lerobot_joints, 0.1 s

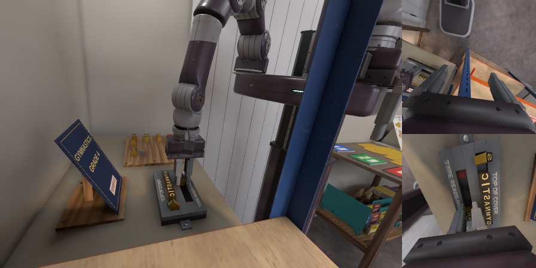R joints -20 49 43 72 0 17 127, 423 -60 890, -1 0 -100, 95 -31 -1, 17. L joints 5 5 20 142 0 14 -5, 269 209 1111, 0 0 -100, 0 100 0, 94. Torso joints 877. Base. Camera 671 307 1166, -60 -74 -30, -79 60 11
{"right_j1.pos": -19.5, "right_j2.pos": 48.7, "right_j3.pos": 43.3, "right_j4.pos": 71.5, "right_j5.pos": 0.3, "right_j6.pos": 17.0, "right_j7.pos": 127.3, "right_grip.pos": 18, "left_j1.pos": 5.2, "left_j2.pos": 4.5, "left_j3.pos": 19.5, "left_j4.pos": 142.0, "left_j5.pos": -0.2, "left_j6.pos": 13.8, "left_j7.pos": -5.0, "left_grip.pos": 100, "t1.pos": 876.6, "forward.pos": 0.0, "left.pos": 0.0, "turn_left.pos": 0.0}

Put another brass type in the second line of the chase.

{"right_j1.pos": -19.4, "right_j2.pos": 48.8, "right_j3.pos": 43.3, "right_j4.pos": 71.5, "right_j5.pos": 0.3, "right_j6.pos": 17.1, "right_j7.pos": 127.1, "right_grip.pos": 29, "left_j1.pos": 5.2, "left_j2.pos": 4.5, "left_j3.pos": 19.5, "left_j4.pos": 142.0, "left_j5.pos": -0.2, "left_j6.pos": 13.7, "left_j7.pos": -5.0, "left_grip.pos": 100, "t1.pos": 876.6, "forward.pos": 0.0, "left.pos": 0.0, "turn_left.pos": 0.0}
